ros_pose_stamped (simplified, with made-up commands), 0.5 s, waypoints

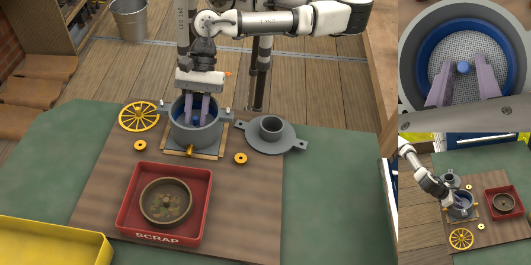R 660 -60 65, 60 -9 -79, -15 -99 0, 26. Camera 1198 7 665, -64 -7 -77, -7 100 -3
pose: {position: {x: 0.6599, y: -0.0604, z: 0.0646}, orientation: {x: 0.944, y: -0.069, z: 0.321, w: 0.024}}
gripper: {position: 0.0264}

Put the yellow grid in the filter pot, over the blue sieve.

pose: {position: {x: 0.6599, y: -0.0604, z: 0.0846}, orientation: {x: 0.944, y: -0.067, z: 0.321, w: 0.026}}
gripper: {position: 0.0267}
